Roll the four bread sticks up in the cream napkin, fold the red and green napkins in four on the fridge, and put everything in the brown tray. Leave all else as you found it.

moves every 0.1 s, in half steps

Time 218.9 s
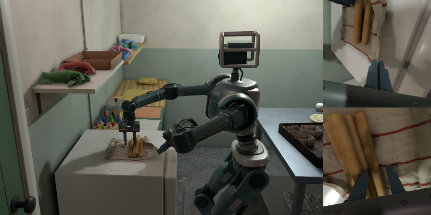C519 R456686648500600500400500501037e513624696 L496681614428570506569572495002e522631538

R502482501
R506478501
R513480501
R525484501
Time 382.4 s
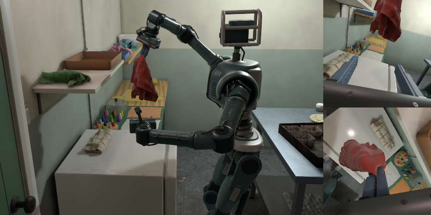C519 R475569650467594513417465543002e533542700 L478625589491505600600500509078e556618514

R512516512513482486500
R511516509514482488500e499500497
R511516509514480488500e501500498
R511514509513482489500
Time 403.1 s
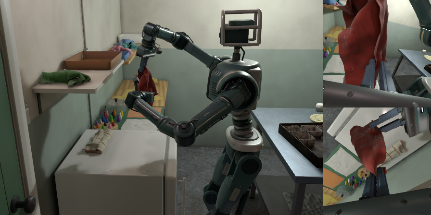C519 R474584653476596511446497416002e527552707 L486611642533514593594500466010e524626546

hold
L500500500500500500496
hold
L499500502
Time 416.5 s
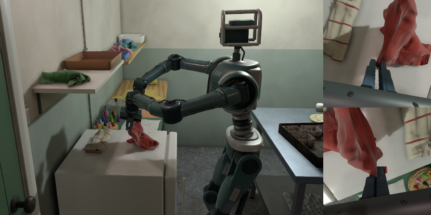C519 R459662681479598506403478514002e521587728 L456661640481592535598520501008e511609560

R460544505500500512500 L460546505500496512500
R463544504502500513500 L463544504502496513500
R466542503500500512500 L467542504500496512500
R470542503500500512500 L470542503500496512500
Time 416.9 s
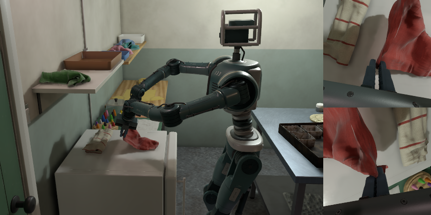C519 R450672682471595507405470514002e519594724 L448671641472590535596528504008e511613564

R473542503499498509500 L473542503
R476540502500498507500 L476540502501498505500
R477538503500500507500e493518480 L477538503501498505500
R480538502e497522482 L479536504500498507500
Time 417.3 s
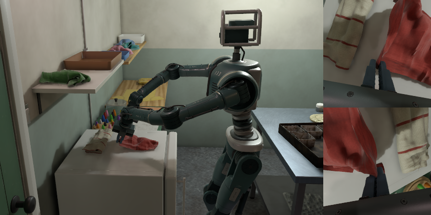C519 R445681683465594507407465513002e518599721 L442680642467588535594533506008e511618569

R481534501500500504500e497524482 L482534503499498506500
R485534503499500506500 L485534503500498504500
R487526502 L487526502
R493518500501500503500 L493518500501498503500
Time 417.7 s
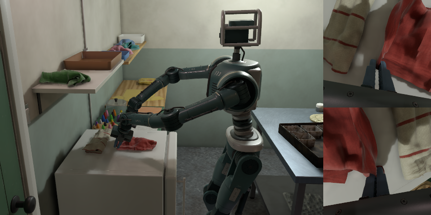C519 R442688683463592507408462513002e517604718 L439687642464587534593536507008e512622573

L497508501
R500502500
hold
hold
R500500500500500500510
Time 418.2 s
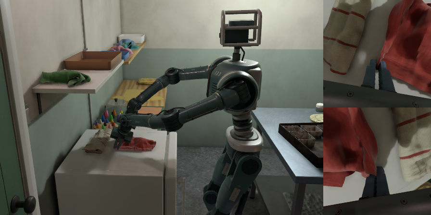C519 R441689683462592507409461513002e517605717 L438688643463587534593536508008e512622574

R500500500500500500507
hold
hold
hold
hold
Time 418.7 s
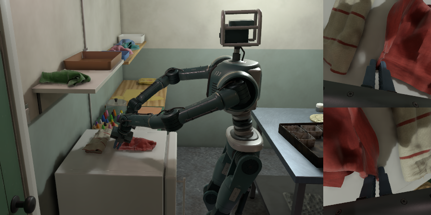C519 R441689683462592507409461513008e517605717 L438688643463587534593536508008e512622574

R502500501500500500515
R501498503
R501494505500500500525
R505488507
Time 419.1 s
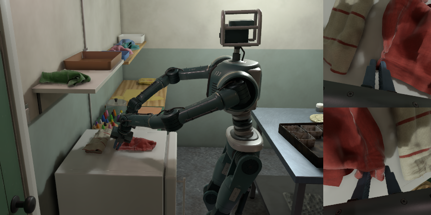C519 R441688684462592507409461513033e518605718 L438688642463587534593536508008e512622574

R508478510498504499516
R514466513492514498500
R521452512487522495507
R531440511484526491500
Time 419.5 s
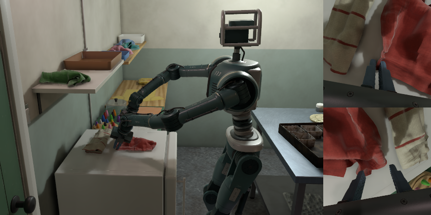C519 R445679687465594505410465526051e519600724 L438688642463587534593536508008e512622574

R535436507484530491506e513458538
R536444502484532491500e510462531
R536454498489534491505
R539456497492536490500
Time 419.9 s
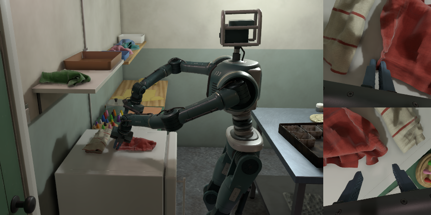C519 R453668687472596503418474550062e522592731 L438688642463587534593536508008e512622574

R540460495492536490505
R540462495492536490500
R542466495493534489504
R541464494494534490500
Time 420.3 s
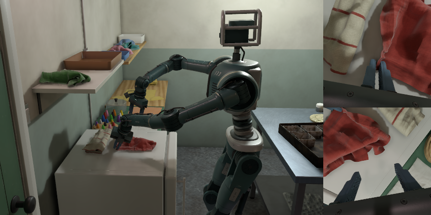C519 R462659685480598504432483572071e524588734 L438688643463587534593536508008e512622574

R545466491494536490505e508476510
R547470491493536491500e508476510
R548474489492536490505e508480510
R549476487492536490500
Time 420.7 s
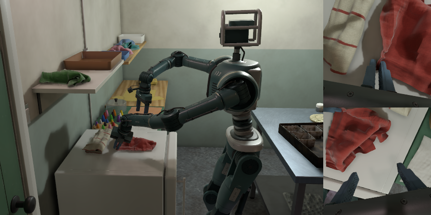C519 R472653683487599503454491588081e526583737 L438688643463587534593536508008e512622574

R550480485492536490504
R551484484494536490500
R547488483493532491500
R536492486495524493500
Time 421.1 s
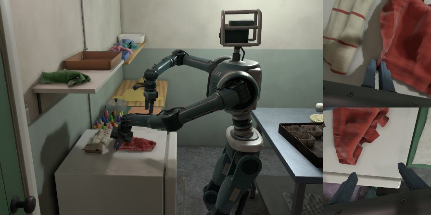C519 R482650679493600501476498597085e527581739 L438688642463587534593536508008e512622574

R523496493498514496500
hold
R500500500498502499503
hold
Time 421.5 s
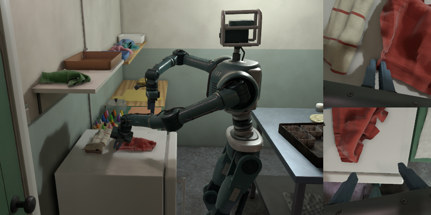C519 R484649679495600500481499598085e528581739 L438688642463587534593536508008e512622574

R500500500
hold
hold
hold
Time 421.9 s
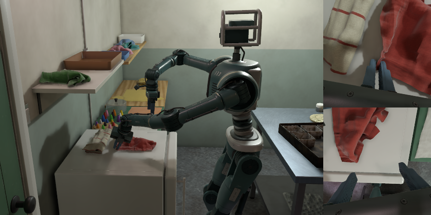C519 R484649679495600500481499598088e528581740 L438688642463587534593536508008e512622574

hold
hold
R496508500500490500496
R488516500500480500492
R481524501501472498492
